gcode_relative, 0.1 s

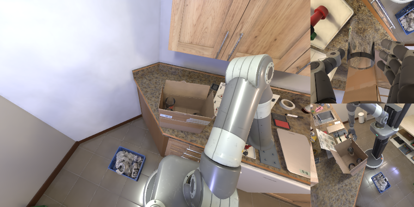R 426 -180 1041, 30 25 -92, -63 77 0, 82, tips 0 -54 176, 30 51 178, 0 52 178, -30 52 178. Base. Camera 10 178 1848, 57 17 -80, 29 -96 0

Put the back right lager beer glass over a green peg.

G91 G1 X0.6 Y0.4 Z0.5 A-3.5 B4.3 C-0.2 S79.3
